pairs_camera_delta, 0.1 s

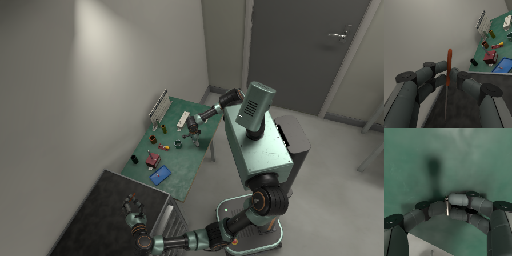R 28 105 1806, 12 57 81, -30 -76 58, 2, tips 0 -11 130, 12 9 131, -12 9 131. L -274 323 1172, -36 -58 73, 77 25 58, 0, tips 0 10 145, 12 -7 146, -12 -8 146. Base. Camera 1533, -12 -57 -81

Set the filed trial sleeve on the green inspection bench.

R: position x=+0 y=+0 z=+0 grip=+3 thumb thumb_x=+0 thumb_y=-2 thumb_z=+0 index index_x=+0 index_y=+2 index_z=+0 middle middle_x=+0 middle_y=+3 middle_z=+0 | L: position x=+0 y=+0 z=+0 rotation rx=+0.1 ry=+0.0 rz=+0.0 grip=+1 thumb thumb_x=+0 thumb_y=-15 thumb_z=-7 index index_x=+0 index_y=+10 index_z=-4 middle middle_x=+0 middle_y=+13 middle_z=-6 | base forward=+0 left=+0 turn_left=+0.0
